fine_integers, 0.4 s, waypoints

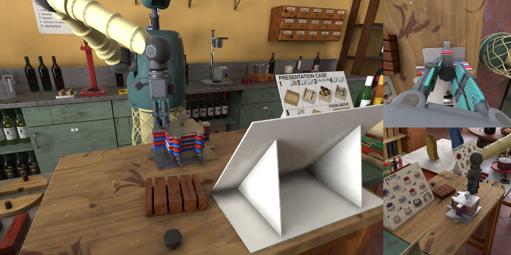R 758 -55 141, 1 0 -100, -98 22 0, 32. Base. Camera 1468 -117 388, -91 22 -36, 23 97 0
75822,-5511,14119,-19609,24469,-9,3237,0,0,0

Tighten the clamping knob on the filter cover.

75822,-5734,14214,-20373,24091,-15,4556,-15,3,-3
